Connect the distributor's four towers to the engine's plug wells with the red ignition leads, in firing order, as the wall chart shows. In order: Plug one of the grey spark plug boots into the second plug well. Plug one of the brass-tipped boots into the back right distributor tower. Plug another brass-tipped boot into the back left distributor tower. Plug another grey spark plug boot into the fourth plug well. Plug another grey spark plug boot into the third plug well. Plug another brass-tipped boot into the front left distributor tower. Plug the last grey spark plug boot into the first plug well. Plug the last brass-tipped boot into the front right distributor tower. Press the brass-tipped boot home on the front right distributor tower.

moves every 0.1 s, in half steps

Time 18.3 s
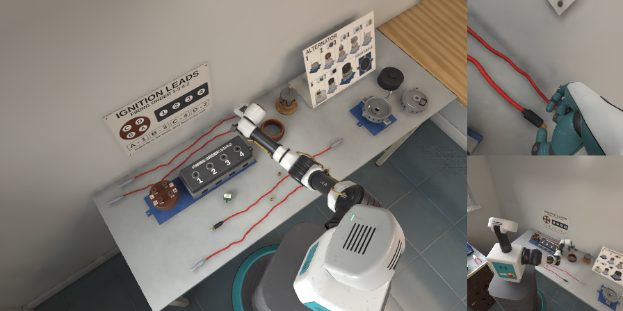C565 R510834448516599505442505581018t517524606i517569608m506543574r490540566l478539560e565781362

hold
hold
R514466500498508504500t499497500i499504499
R529436501495518508500t498488506i498515508
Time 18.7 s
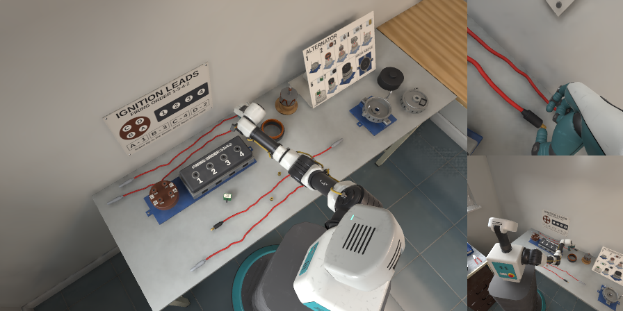C565 R511833448516599504443506582018t517523606i517570608m506543574r490540566l478539560e565781362

R544418498494528509500t499485514i499517517
R552426489490534511500t499484516
R556430484490538511500t500489512
R554434478490540511500i500503502
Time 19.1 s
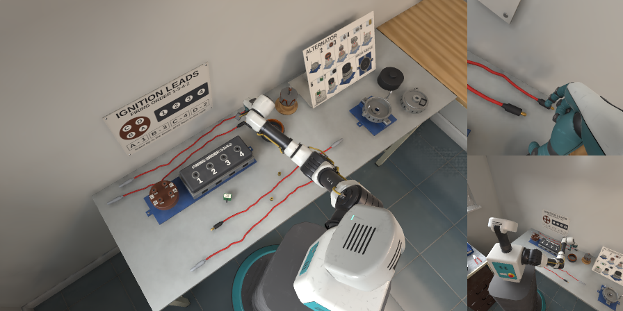C565 R520819447509600497461506592046t516505623i516588625m506543574r490540566l478539560e578780366

R552436470490540511500
R549438462490540511500
R545444460491536508500t499500500
R538452459493530504500
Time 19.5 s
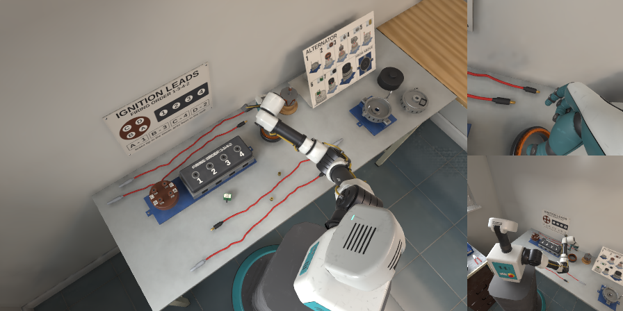C565 R529808440500600490486510598049t516503625i515591625m506543574r490540566l478539560e592777369

R524470471494520502500
hold
hold
R497498499500500500500
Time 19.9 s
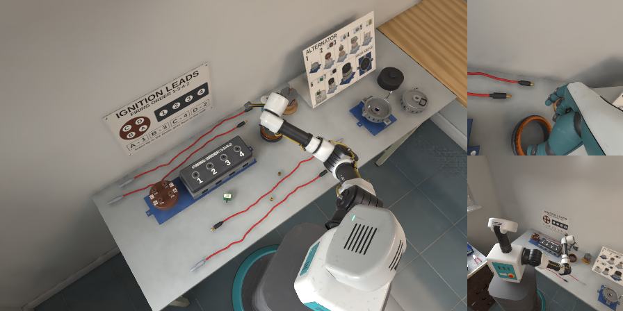C565 R532804437498599488494512599049t515503625i515591625m506543574r490540566l478539560e596775370

hold
B501501503
R501496497 B502502511
B505504522
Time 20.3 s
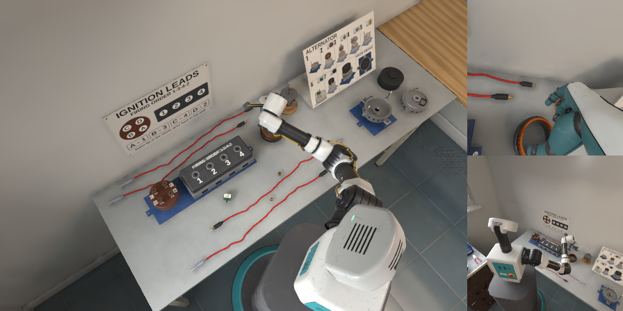C565 R529804436498599488493512599049t515503625i515591625m506543574r490540566l478539560e595775370

B507507534
B510510546
B511512556
B513513564
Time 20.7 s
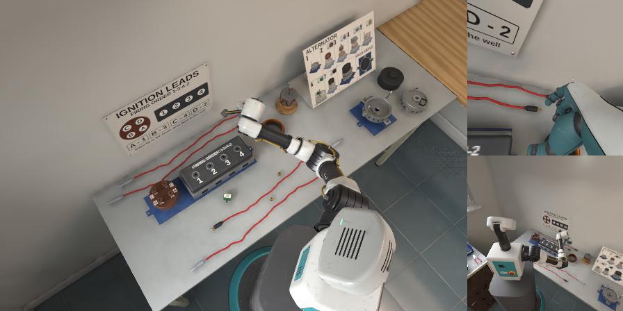C565 R504804429499599488481512597049t515503625i515591625m506543574r490540566l478539560e577775371

B514515572
B516516576
B516517579
B516518581
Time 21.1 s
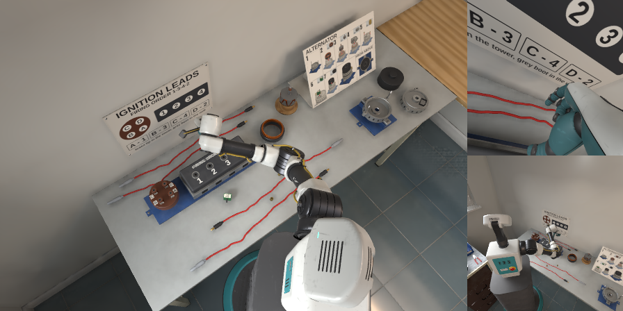C565 R462804408502599488460512591049t515503625i515591625m506543574r490540566l478539560e545775368

B516517580
B516516578
B515515572
B513515567
